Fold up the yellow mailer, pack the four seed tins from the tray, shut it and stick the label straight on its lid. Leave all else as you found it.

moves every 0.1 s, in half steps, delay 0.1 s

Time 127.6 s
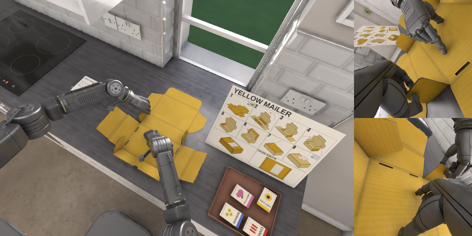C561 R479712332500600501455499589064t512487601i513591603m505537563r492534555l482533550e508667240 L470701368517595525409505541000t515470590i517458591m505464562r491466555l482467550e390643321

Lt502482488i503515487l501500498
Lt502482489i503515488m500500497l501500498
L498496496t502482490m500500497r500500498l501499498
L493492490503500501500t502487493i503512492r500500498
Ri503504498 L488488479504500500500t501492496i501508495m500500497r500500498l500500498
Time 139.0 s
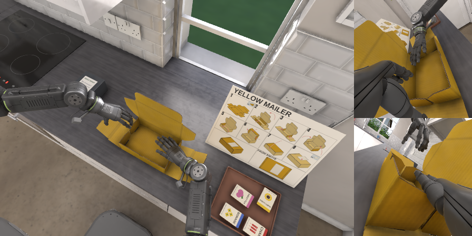C561 R497711317458588524447455572024t547588562i523621581m504629586r485621582l466603571e515672220 L447682340509600499401509512081t513510603i518412605m503410605r489410602l476412586e352631321

Rl501499501
Rl501498502
Rl500499501
Rl500501499
hold
hold
Rl499500500
Rl499500500
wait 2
Rl500500501
hold
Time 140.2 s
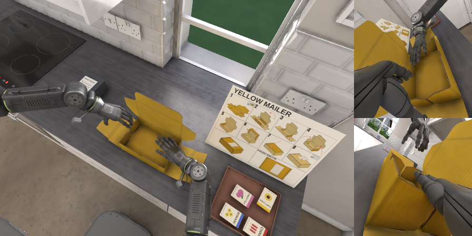C561 R497711317458588524447455572025t547587563i523621581m504629586r485621582l466604570e515672220 L447682340509600499401509512081t513510603i518412605m503410605r489410602l476412586e352631321

Rt500500499l500499502
Rl500499501
Rl500498502
Rt500500501
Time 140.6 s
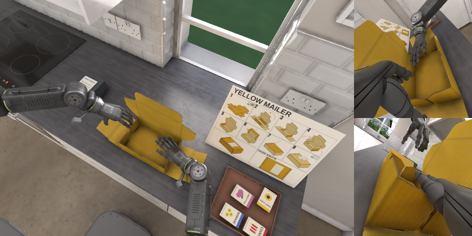C561 R497711317458588524447455572024t546588562i523621581m504629586r485621582l467603572e515672220 L447682340509600499401509512081t513510603i518412605m503410605r489410602l476412586e352631321

Rt502499501 L501500497
Rt501499501
Rt501499500
Rl499502497
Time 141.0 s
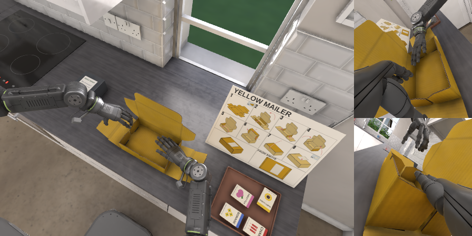C561 R497711317458588524447455572024t546588563i523621581m504629586r485621582l467601575e515672220 L447682339509600499401509512081t513510603i518412605m503410605r489410602l476412586e351631321

hold
Rt501500500l499503496
Rt502499500
Rl499503496
Rt501500500l499502496
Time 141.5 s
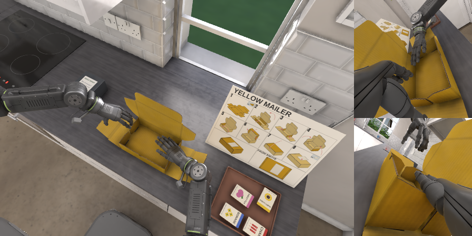C561 R497711317458588524447455572024t546587562i523621581m504629586r485621582l467602574e515672220 L447682339509600499401509512081t513510603i518412605m503410605r489410602l476412586e351631321

Rt502499500l499502496
Rl500502496 Le503530492
Rt502499500l500502495 Le506556484
Rt504498501l500503494 Le509572478
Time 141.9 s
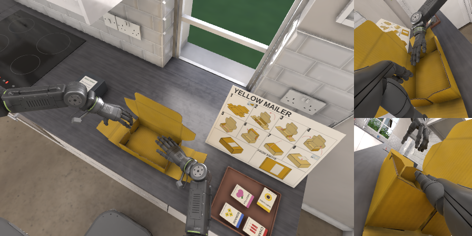C561 R497711317458588524447455572025t546587562i523621581m504629586r485621582l466603572e515672220 L447682339509600499401509512081t513510603i518412605m503411605r489410602l476412586e352635320

Rt504498501l499503494 Le512576474
Rl499502494 Le518576472
Rt501499500l499503494 Le525578468
Rl499502494 Le532580465
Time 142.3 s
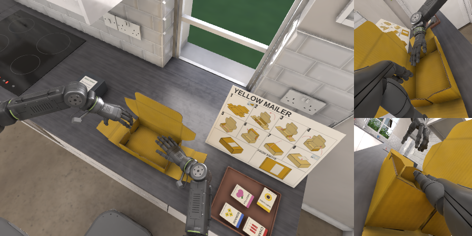C561 R497711317458588524447455572026t548586563i523621581m504629586r485621582l466606568e515672221 L447682339509600499401509512081t513510603i518412605m503411605r489410602l476412586e354648315

Rt498501499l499500497 Le538580462
Rt499501499l500500499 Le533560471
Rt500501500l500499501
Rl500499502 L500500500501500502500
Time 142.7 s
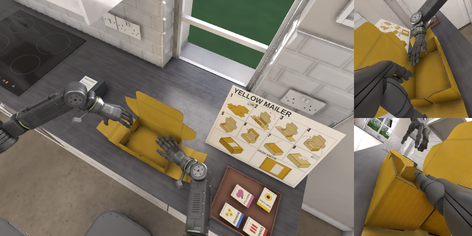C561 R497711317458588524447455572025t546587562i523621581m504629586r485621582l465607563e515672221 L447682339509600499401509512081t513510603i518412605m503411605r489410602l476412586e359659310

Rt500500501l500498503
Rt501499500l500498504
hold
Rl500499503
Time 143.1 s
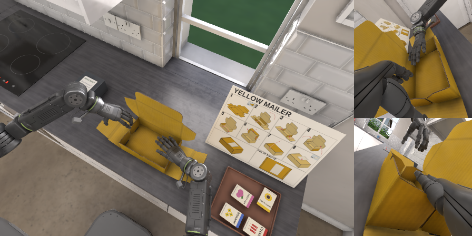C561 R497711317458588524447455572024t546588562i523621581m504629586r485621582l466605567e515672220 L447682340508600499401508512081t513510603i518412605m503411605r489410602l476412586e359659310

Rt501499500l500499503
L483500501500492500500t500490502i500505501m500505500r500505500l500503502e477492498
Rt502499500 L443500511501478497500t500484502i500511501m500511500r500511500l500508504e431478490
Rt502499500l500499502 L414502518500464496500t500484501i500510500m500512500r500512500l500509504e401472478
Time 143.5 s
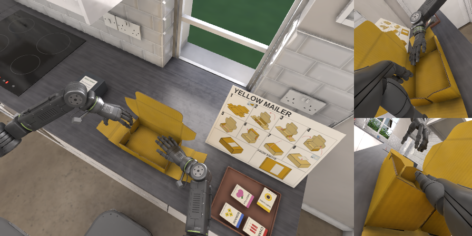C561 R497711317458588524447455572025t545587562i523621581m504629586r485621582l466605569e515672220 L446682340508600499401508509078t513506604i517416606m503413605r490413602l476414587e355658310

Rl501499502 L409500523500456496500t500490500i500506499m500512500r500512500l501509504
Rt501500500l501498503 L418498523500452496500t500497500i500506499m500505500r500505500l501508502
L430498524501452497500t500498500i500503500m500505500r500505500
Rt499501500l500499501 L433500523502452495500i500504500m500504500r500503500e438486463
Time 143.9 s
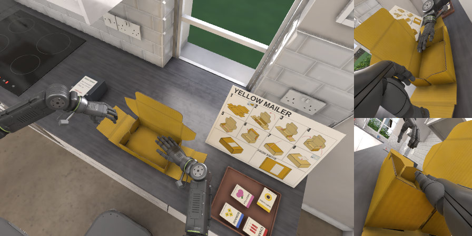C561 R497711317458588524447455572025t546587562i523621581m504629586r485621582l467604571e515672221 L431682344511599502402511484055t513493605i517427605m503426605r490426602l477426592e339653304

Rt497501500 L434506524502452495500t500493500i500501500m500501500r500503500e443490458
Rt497501500l500499501 L434526524502454495500t499500500m500501500e447496454
Rt497501500 L440558522505460491500t500501500i500501500m500501500
L454582515507474486500
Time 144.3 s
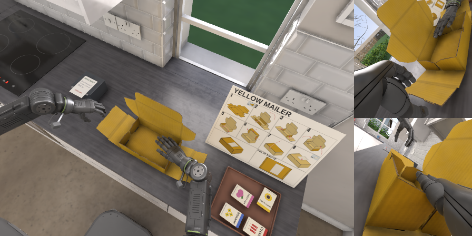C561 R497711317458588524447455572023t542589562i523621581m504629586r485621582l467603572e515672221 L420684349513599506411515458049t513490605i517429606m503428605r490429602l477427591e330652297

Rt499500500 L478588506511494477500
Rl499500500 L500580500516512473500
L516564497517522470500
L525538497516526468500
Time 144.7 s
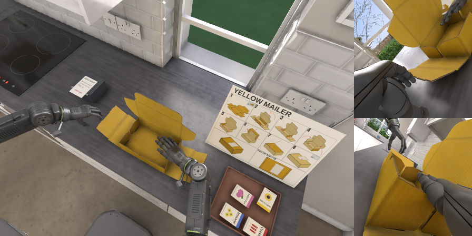C561 R497711317458588524447455572023t540589562i523621581m504629586r485621582l467603572e515672221 L417698350527596512415529457050t513492605i517429606m503429605r490429602l477427591e327655291

Rl500500499 L533500495514528469500
Rl500500499 L544470490512530470500i502498500
L554454488511530471500
L561454485509532472500
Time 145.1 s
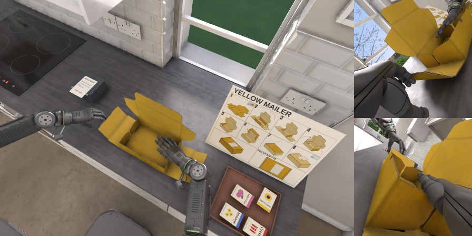C561 R497711317458588524447455572023t540589562i523621581m504629586r485621582l466603571e515672221 L422698350546588514416548473050t513492605i517431605m503429605r490429602l477427591e330660289

Rt501500501l500501499 L566456485506534475500
L567464484505534478500
L572472484503534479500
Rt502498501l499500500 L576482482501534479500
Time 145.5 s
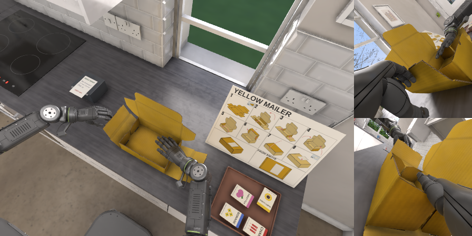C561 R497711317458588524447455572023t541589562i523621581m504629586r485621582l467604570e515672220 L434691347560580507421560491050t513492605i518430605m503429605r490429602l477427591e340667291

Rt503498501 L577492481499534478500
L576502484500534480500i500498500
Rt504498500l500500501 L575512485500532482500
L570518489504530485500
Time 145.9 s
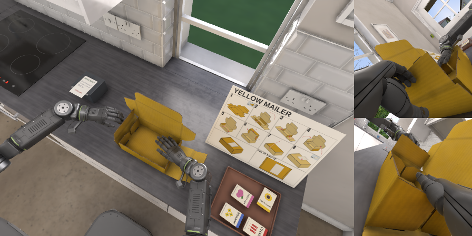C561 R497711317458588524447455572024t543588563i523621581m504629586r485621582l466604570e515672221 L446690344569572494428570506050t513492605i518430605m503429605r490429602l477427591e355672295

Rl501498503 L562518491505530487500
Rl500499501 L551514491509528496500
Rt503499499l500499501 L534510493517524508500
Rt502500499 L521508492524520518500
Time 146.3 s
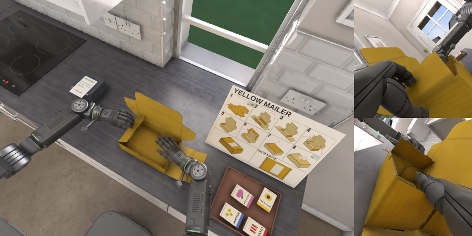C561 R497711317458588524447455572025t544587563i523621581m504629586r485621582l466603571e515672221 L456692343572568484436574521050t513492605i518429605m503429605r490429602l477427591e367672299

Rt503500499l500499501 L514506493529518519500
Rt502500500 L510508493532516520500
Rt501500500l500499501 L510508493535512519500i500501500
Rt499500500 L508510494538510520500e488484517
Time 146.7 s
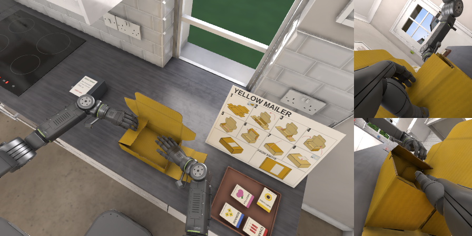C561 R497711317458588524447455572024t545588562i523621581m504629586r485621582l467603572e515672220 L458694342563577489431561539051t513492605i517427605m503429605r490429602l477427591e368669303

Rt498501500 L508512494537508518500
L506512495532506516500i501502500
Rt499500500 Li501503500
L501504497511500504500
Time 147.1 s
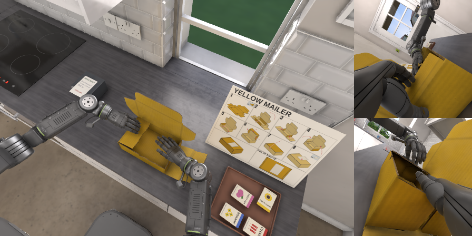C561 R497711317458588524447455572023t543589562i523621581m504629586r485621582l467602572e515672220 L459696341555584502428545553051t513492605i517428605m503429605r490429602l477427591e366667305

Li501503500
Rt499500500l500500499 Li501503500
hold
L499502498501500502500t500499500i501504500m500502500r500502500l500503500
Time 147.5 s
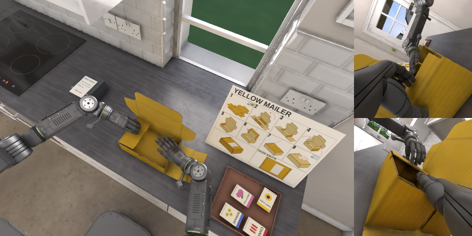C561 R497711317458588524447455572023t540589562i523621581m504629586r485621582l467602572e515672220 L459696341554584505428543554051t513492605i517428605m503429605r490429602l477427591e366667304

R498510496 L502508499513498505500t500496500i500506500m500505500r500505500l500506500
R498508496l500500501 L502516499527496511500m500505500r500505500
R498506496 L502522499537492513500t500496500i500502500m500505500r500505500l500505500
L501524502540488514500t500501500i500499500m500505500r500505500l500506500
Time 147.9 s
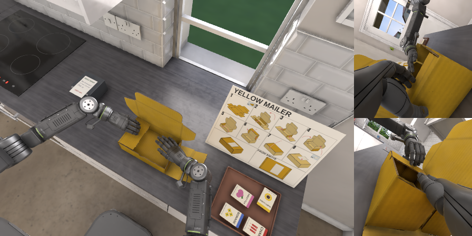C561 R497711317458588524447455572023t540589562i523621581m504629586r485621582l467603571e515672220 L459698342551585513425535557045t513489605i518430605m504434605r490433602l477433591e364667304

L501524502542484514500m500505500r500505500
L501524502542482514500t500495499i500504500m500502499r500503500l500501500
Rl499500500 L501526502540480514500t500492499i500505500
Rt501500501 L501528502540478514500t500492499i500505500
